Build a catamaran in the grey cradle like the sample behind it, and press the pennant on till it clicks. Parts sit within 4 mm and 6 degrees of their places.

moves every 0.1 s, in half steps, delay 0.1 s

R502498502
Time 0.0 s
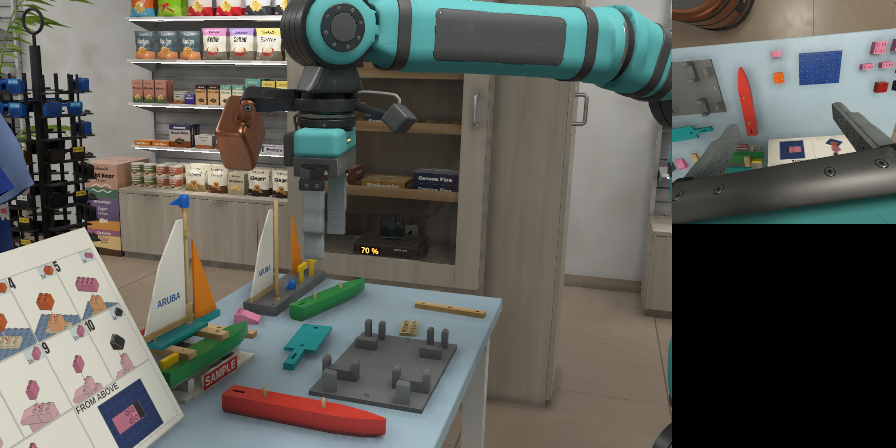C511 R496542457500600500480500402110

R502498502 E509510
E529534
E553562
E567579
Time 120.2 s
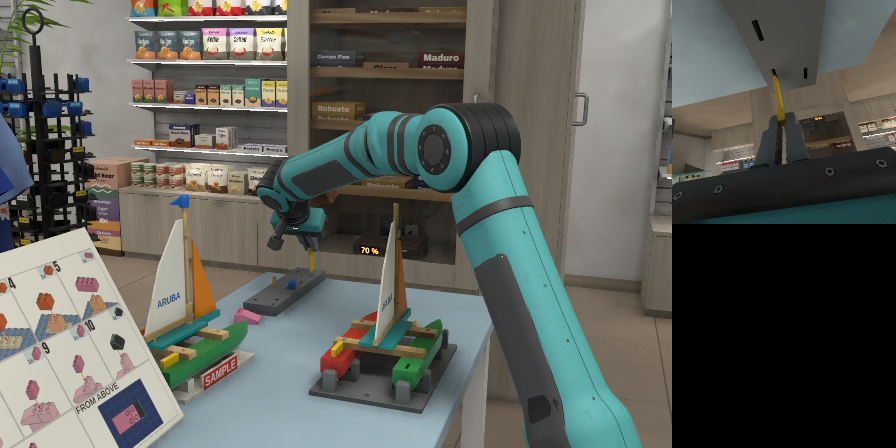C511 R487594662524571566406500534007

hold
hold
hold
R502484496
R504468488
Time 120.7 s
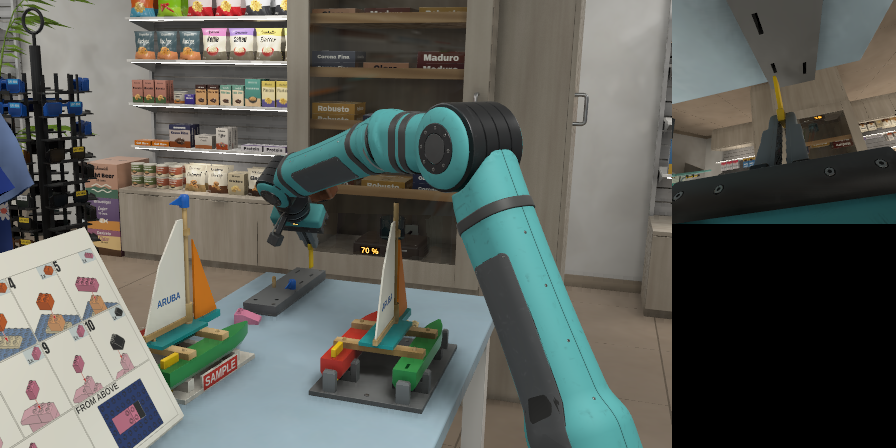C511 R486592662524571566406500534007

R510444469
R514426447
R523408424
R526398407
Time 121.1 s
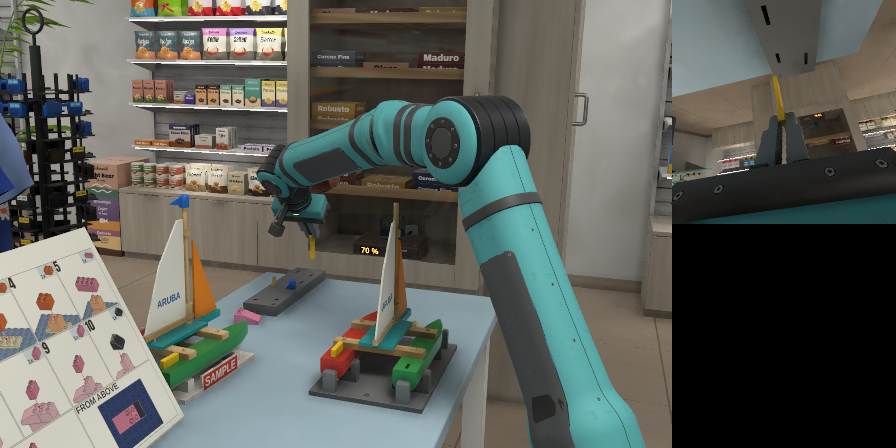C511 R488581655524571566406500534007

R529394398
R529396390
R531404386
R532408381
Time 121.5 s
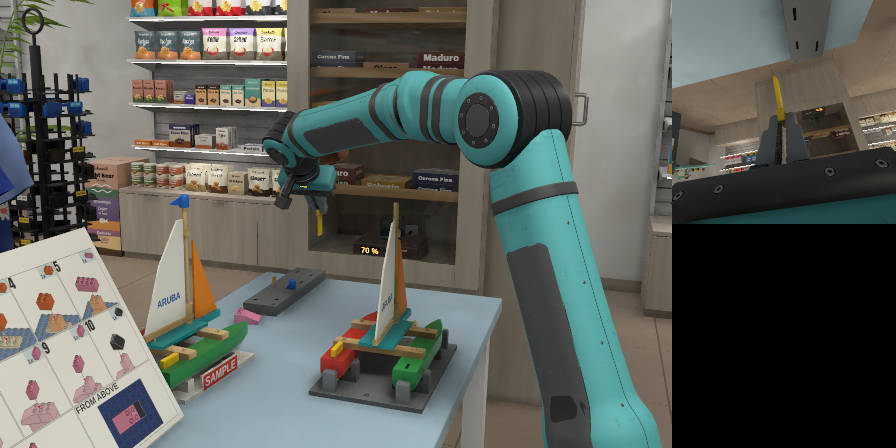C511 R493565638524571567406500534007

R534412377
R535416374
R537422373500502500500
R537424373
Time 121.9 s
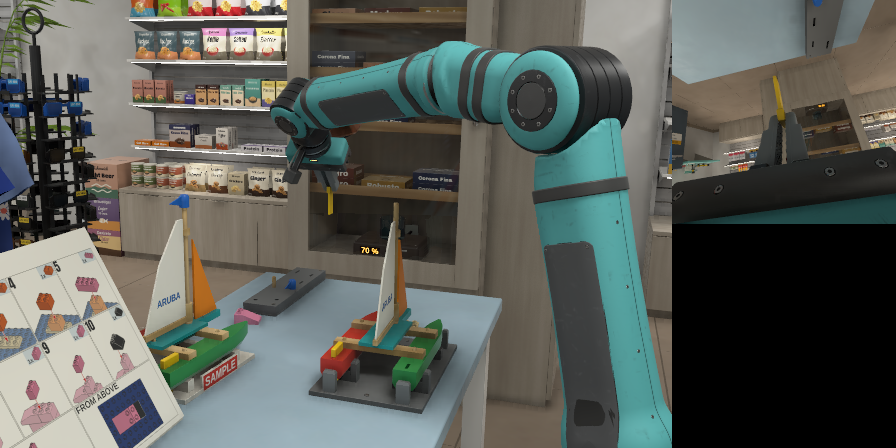C511 R499550617524571567406500534007

R535424371
R536426370
R536428370
R536432370
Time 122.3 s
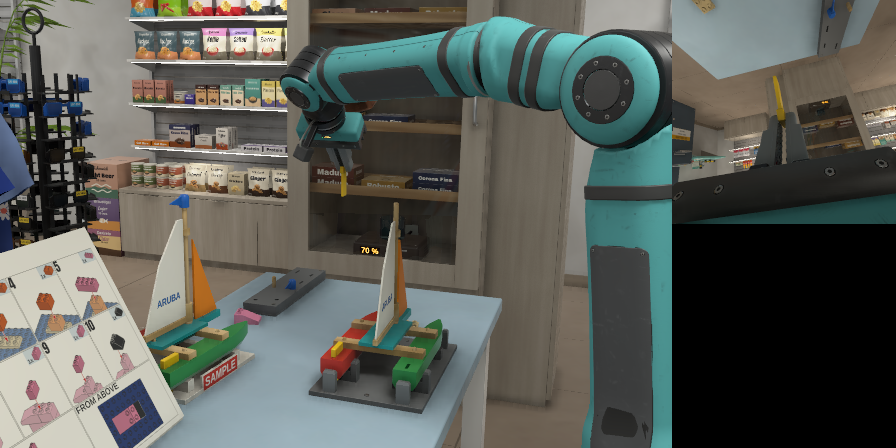C511 R506535591525570567406500535006

R537438367500500503500
R538448362
R540460358
R540476355
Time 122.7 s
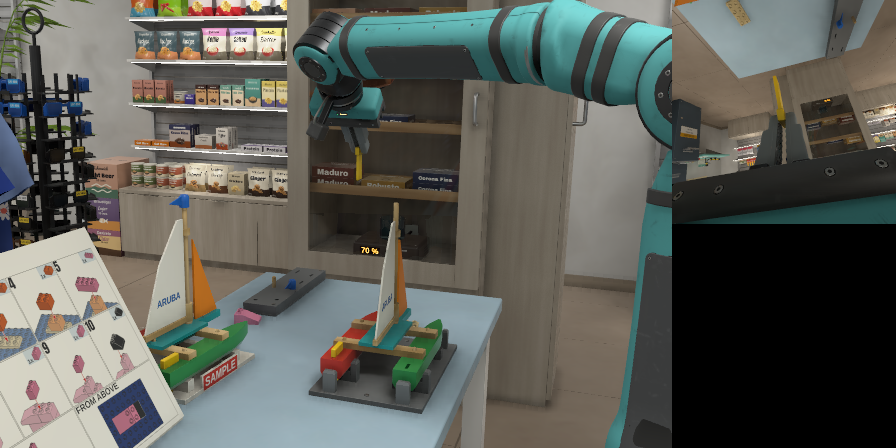C511 R511527570524570567406499535006

R540502358
R538526362
R536558373
R531586386
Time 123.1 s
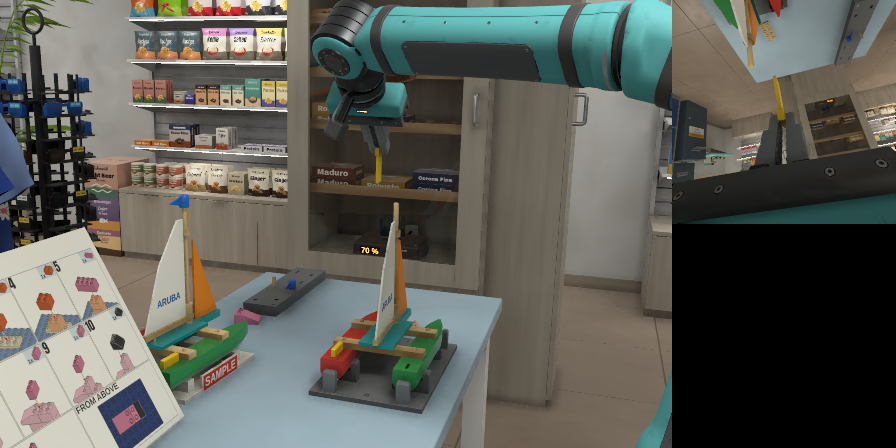C511 R518528545524570567406499535006

R527610406
R521626422
R518634434
R517636440500500500500
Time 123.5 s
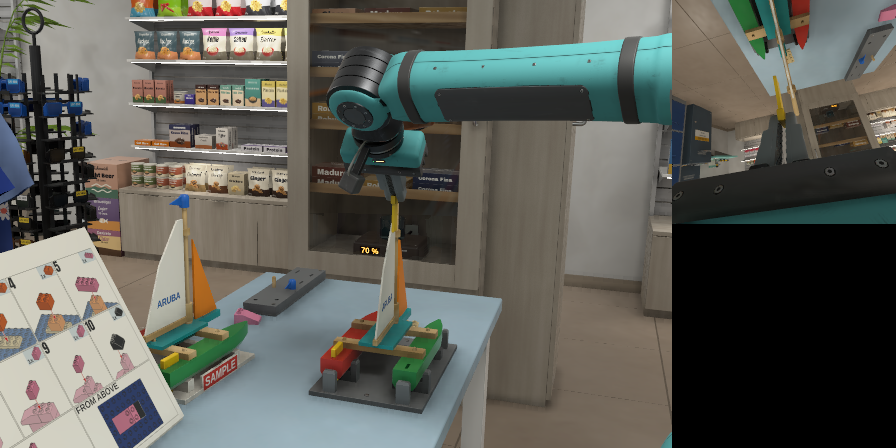C511 R522547529524570567406499535006

R516638443
R517636444
R514626451
R511608460
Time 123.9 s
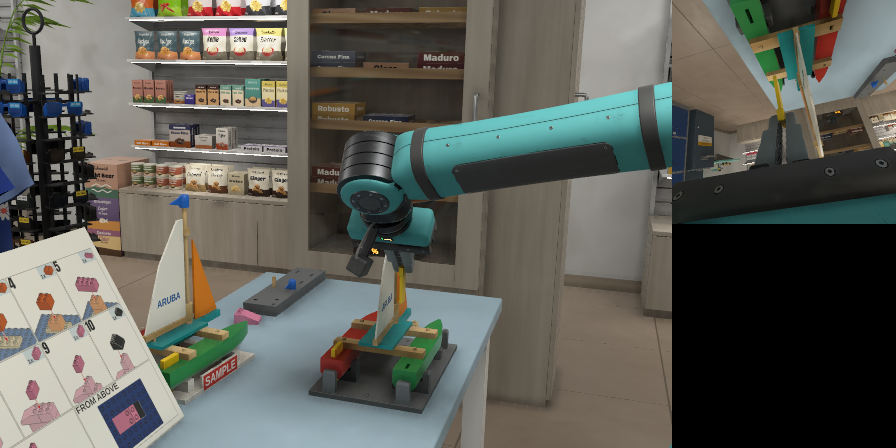C511 R525572519524570568406499535006

R509580474
R505556487
R502528496
R502512499
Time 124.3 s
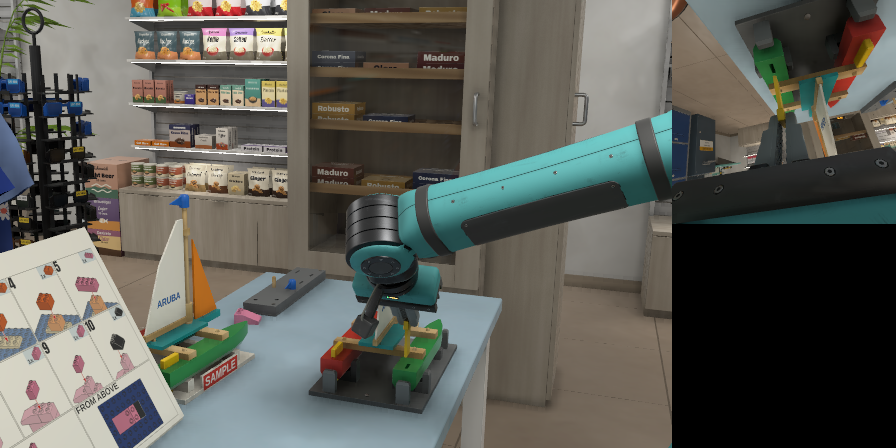C511 R526586514524570567406499535006

hold
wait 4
R501498502
hold
hold
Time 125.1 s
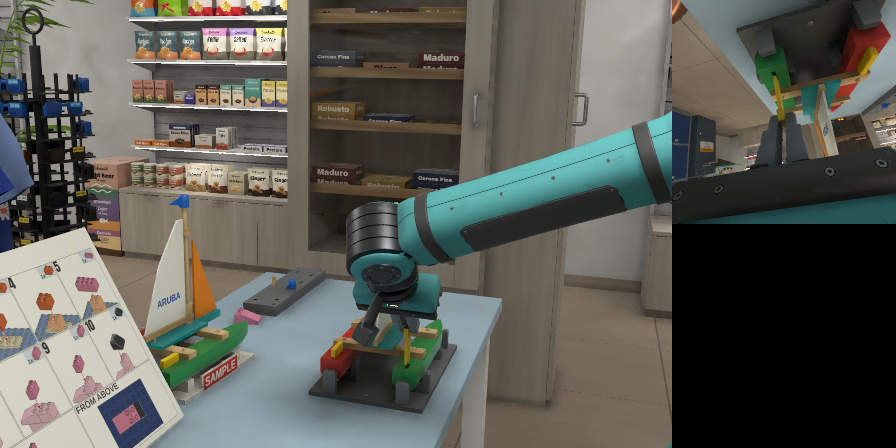C511 R526587514524570567406499535006

hold
R503500500
R503502500
R503504500
R503508500498500501500
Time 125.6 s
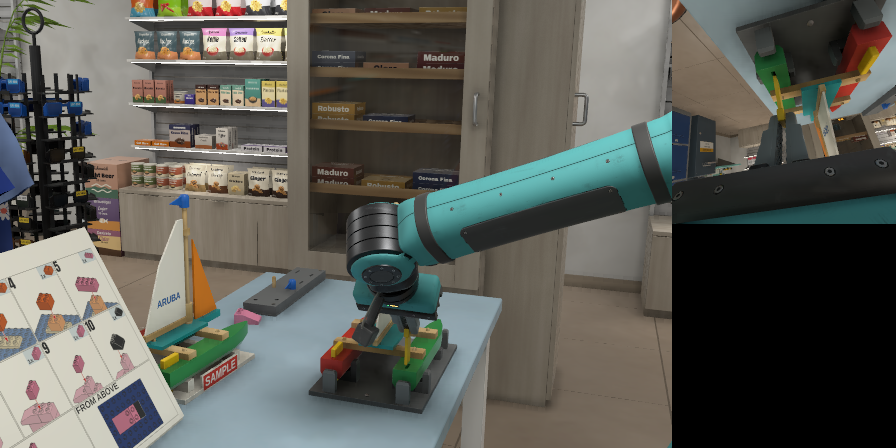C511 R526588515524570567406499535006

R503510500
R502512499
R502512499
R500514500
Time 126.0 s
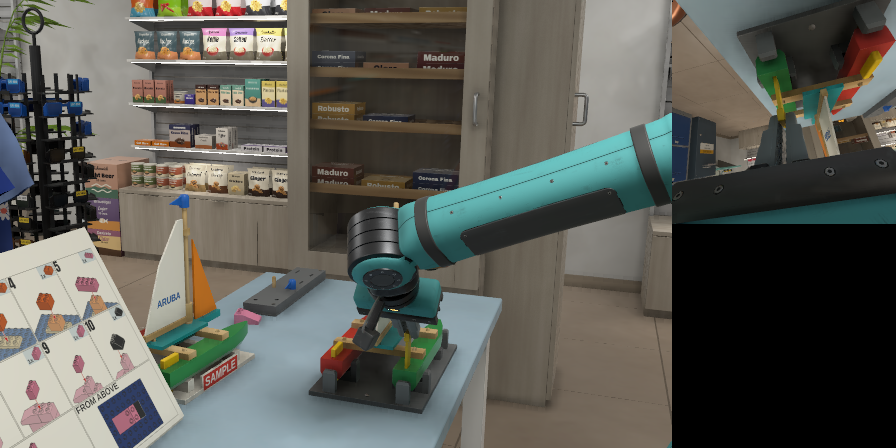C511 R526590515524571567406499535006

R500512500
R500512500
R502512499
R502512499
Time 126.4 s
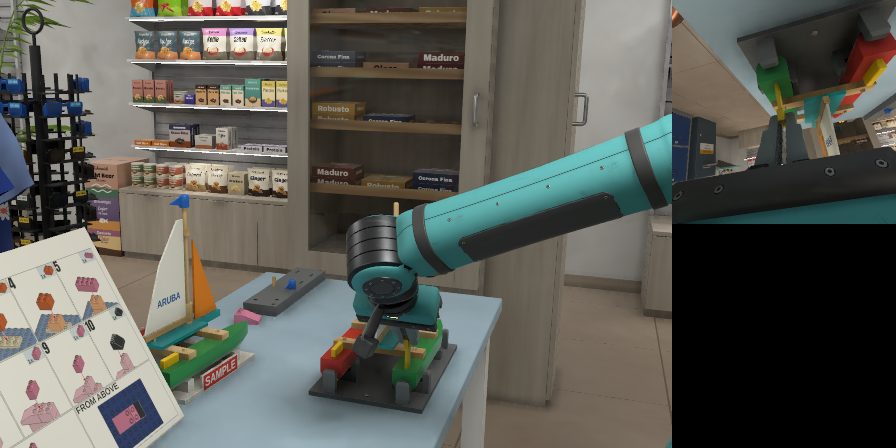C511 R526593515524571567406499535007

R502512499
R500512500
R500512500
R500512500
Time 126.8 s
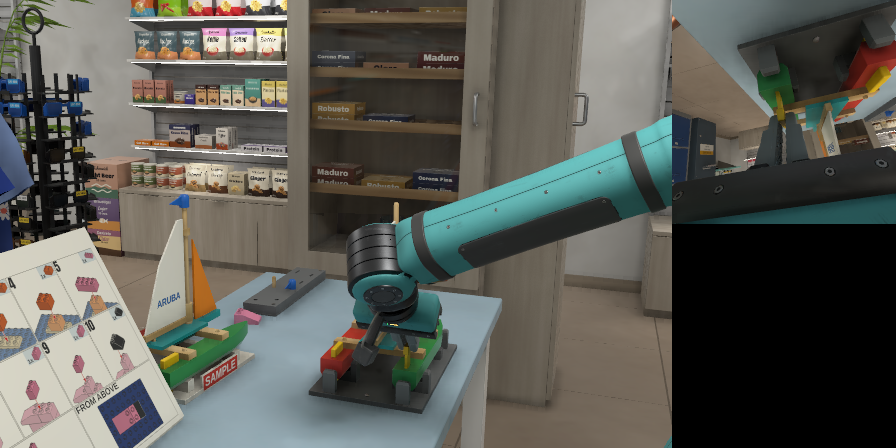C511 R526595515524571567406499535007

R502512499
R502512499
R500512500
R500512500
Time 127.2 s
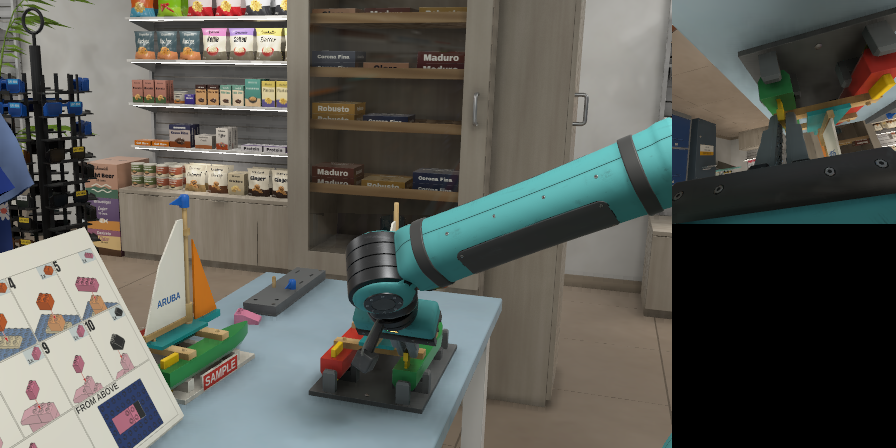C511 R526597515524571567406499535007

R500512500
R500512500
R500512500
hold
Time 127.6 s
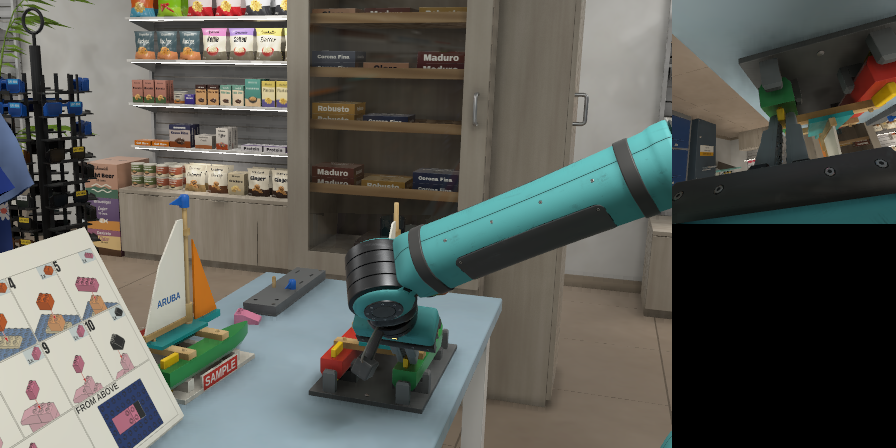C511 R526599515524571567406499535007

hold
R501498502
hold
hold
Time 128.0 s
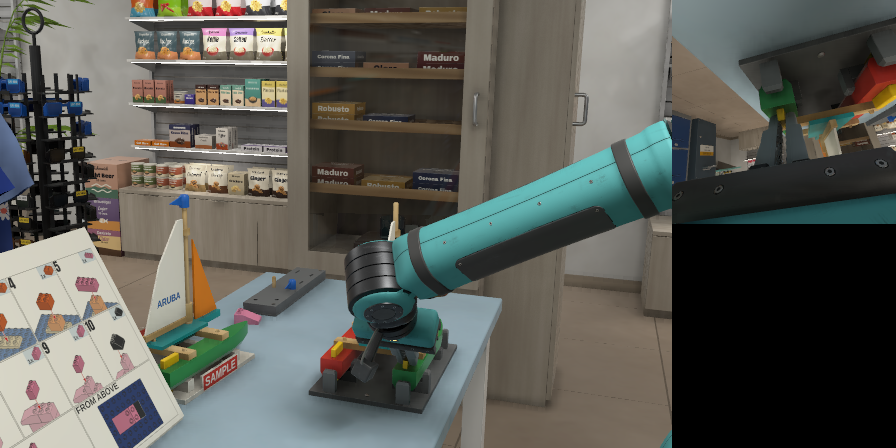C511 R526599515524571567406499535007

hold
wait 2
R500498500500500500517
hold
hold
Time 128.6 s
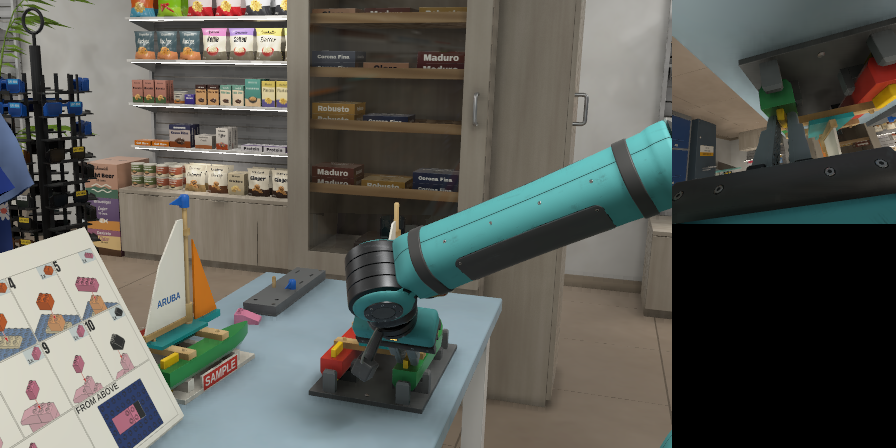C511 R526599515524571566406499535024

hold
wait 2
R500488493
R495474489
R481448486
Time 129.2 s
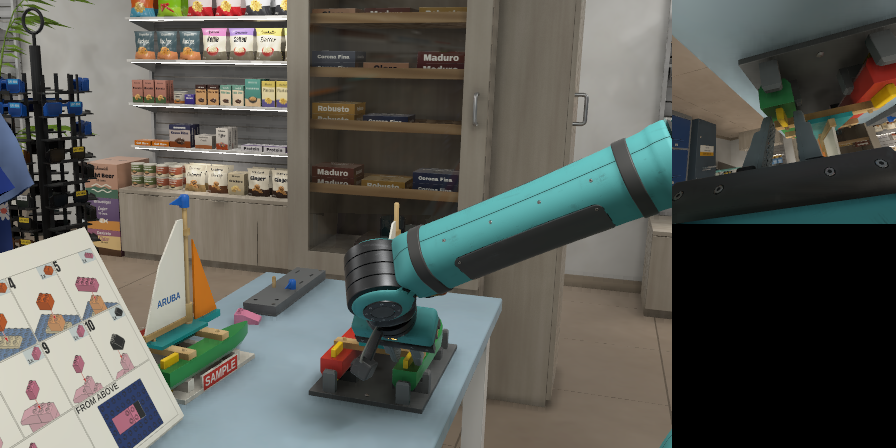C511 R526598514524571567406499535024

R465428492
R439416513
R416414541
R402424570
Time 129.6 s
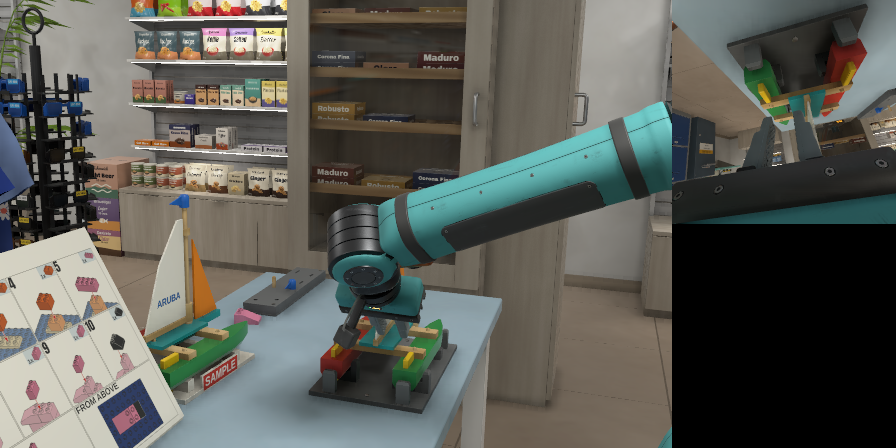C511 R516584515524571566406499535024

R401436588500500500514
R406450604
R414460615
R424472626503500501500
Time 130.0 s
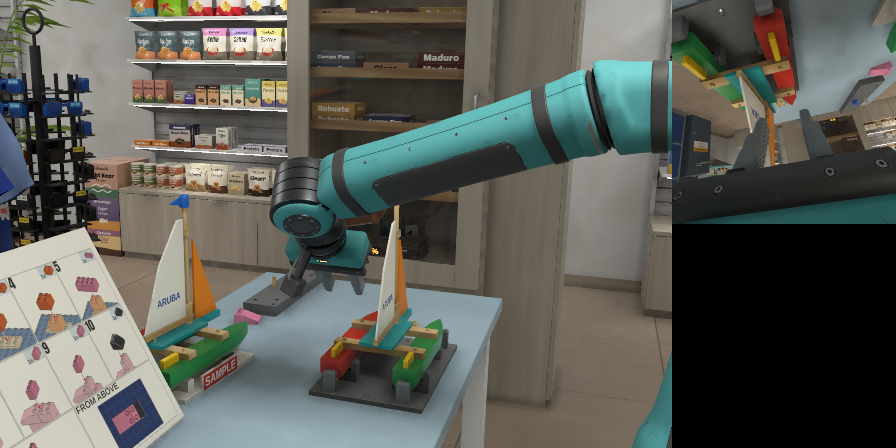C511 R499575533524571566406500535038

R430480631
R433486634504500499500
R437490637506500498500
R441494639509500499500
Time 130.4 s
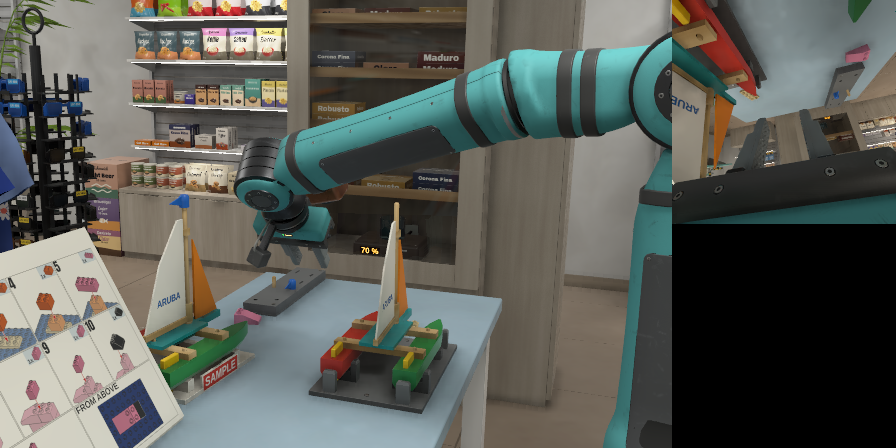C511 R485572559525570567406500535038

R445498641510498498500
R449502642512498496500
R452508642512498496500
R457516643512500496500
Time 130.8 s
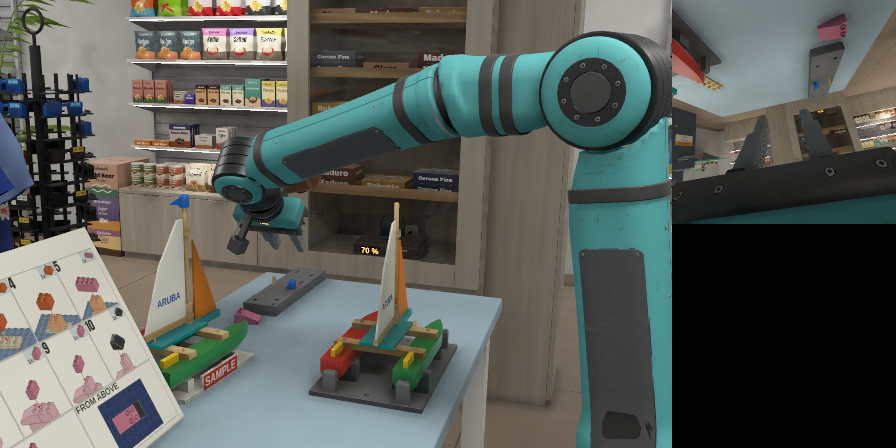C511 R475573585526566571406500535038

R467522642510500497500
R477534642510500497500
R490546639510498497500
R506564632510498497500
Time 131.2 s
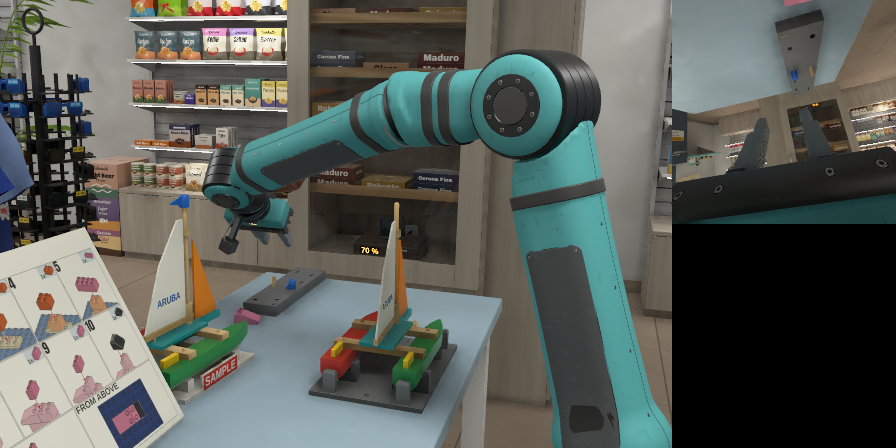C511 R471578607527562574406500535038

R516574623510498497500
R523576605
R522572586506500498500
R517558557
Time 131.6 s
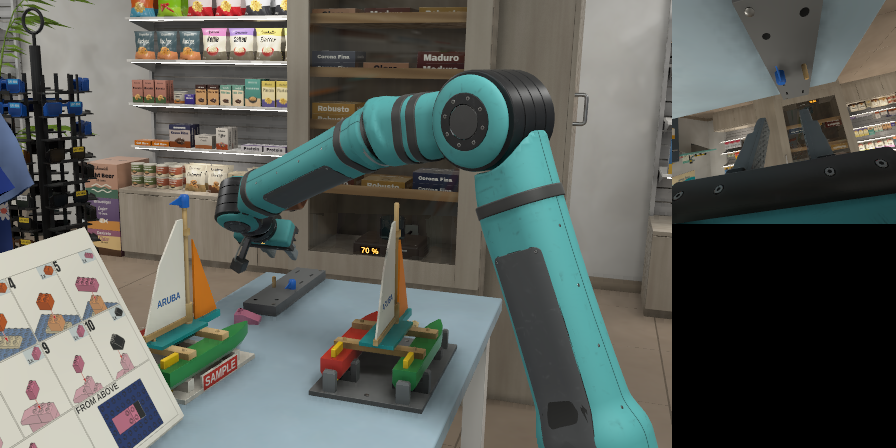C511 R474592627528558576406500535038

R511542532
R507520512
hold
hold
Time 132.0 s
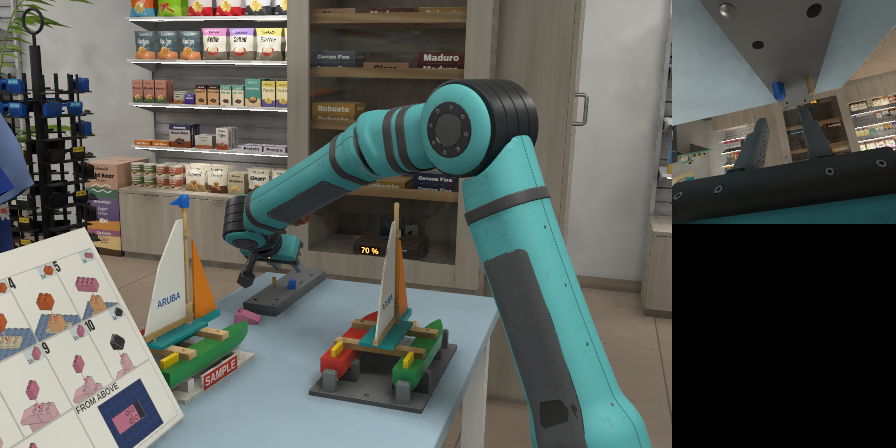C511 R475598632528557577406500535038

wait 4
R502496496
hold
hold
hold
R502506503
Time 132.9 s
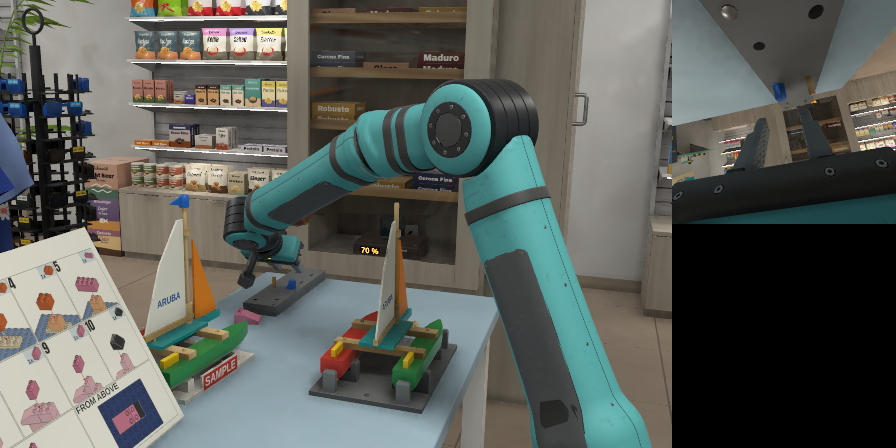C511 R476598632528557577406500535038

R504518509
R508532517
R510540520
R509538518
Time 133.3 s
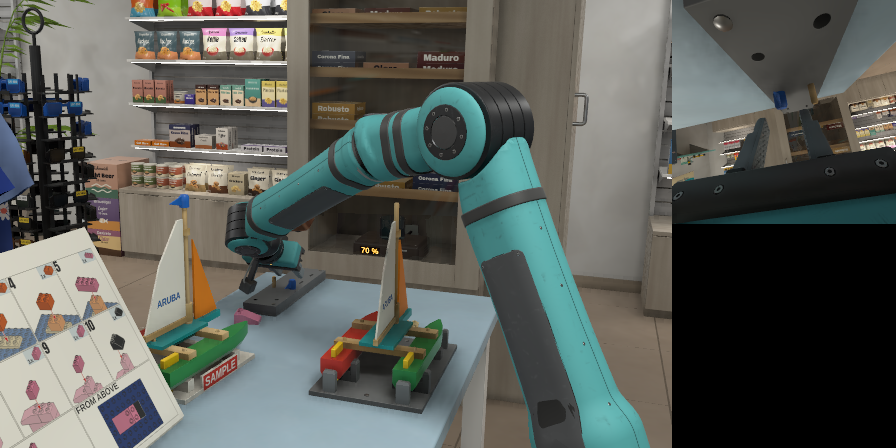C511 R477604635528557577406500535038

R508530514
R504518509
hold
hold
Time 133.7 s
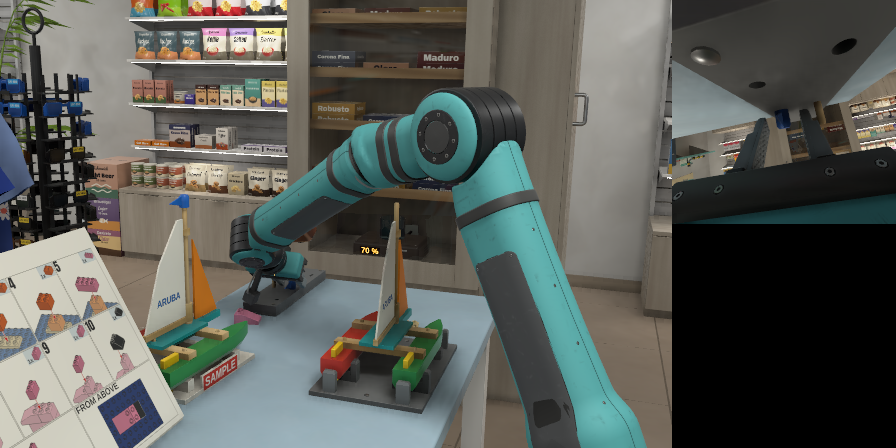C511 R477608637528557577406500535038

hold
R503496498500498500462
hold
hold
R500496497
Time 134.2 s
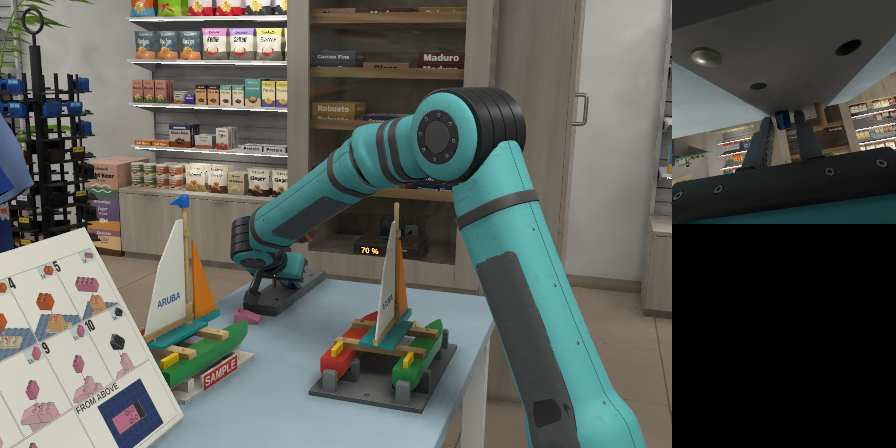C511 R477608637527557577406500534015

hold
hold
R502488499
R502474499
R502460499
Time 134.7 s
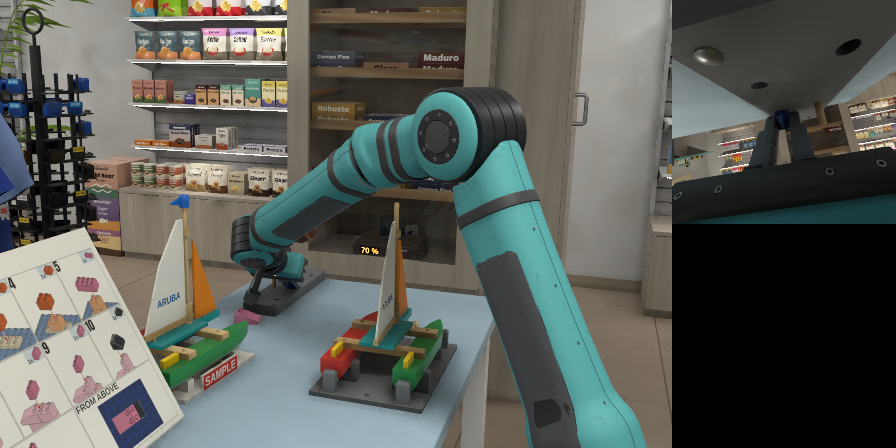C511 R477606637527558577406500534015

R502452499
R502460499
R500474497
hold
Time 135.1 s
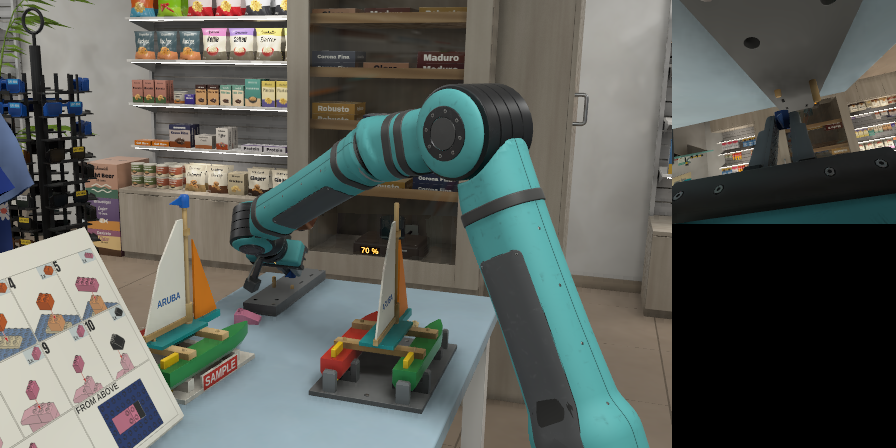C511 R477600637527558577406500534015

hold
hold
R502486496
R504472492
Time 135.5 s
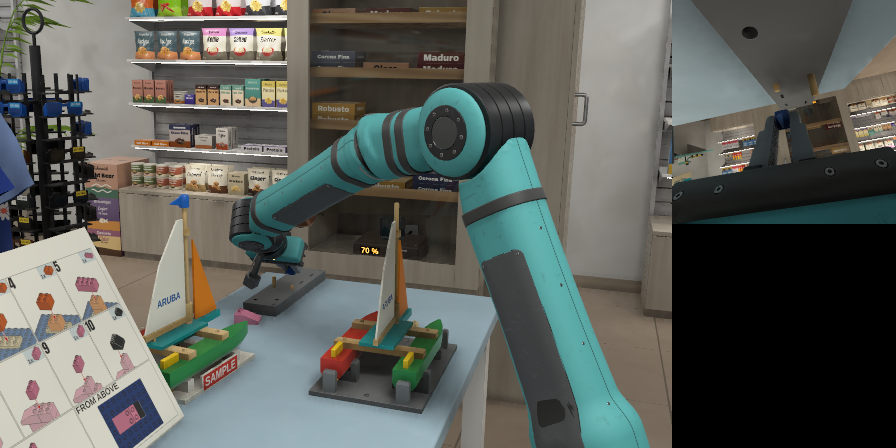C511 R477599636527557577406500534015

R510446480
R518426467
R528404450
R534390435
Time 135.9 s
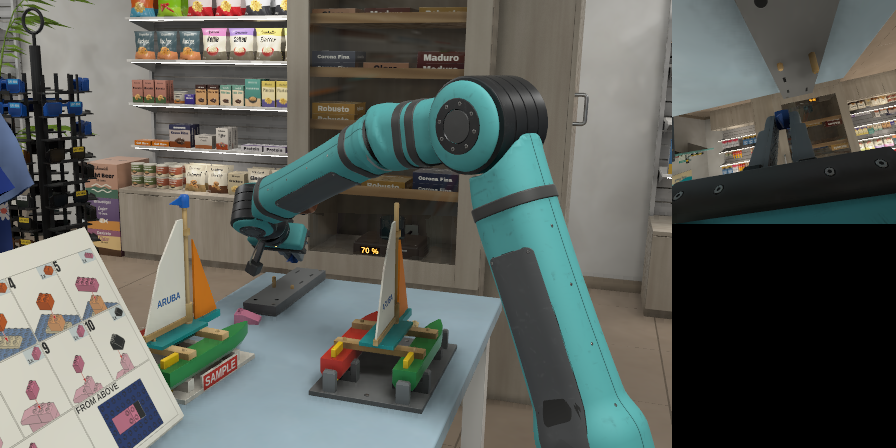C511 R480588632527557577406500534015

R541386420502500499500
R547390411
R551400403
R554408398
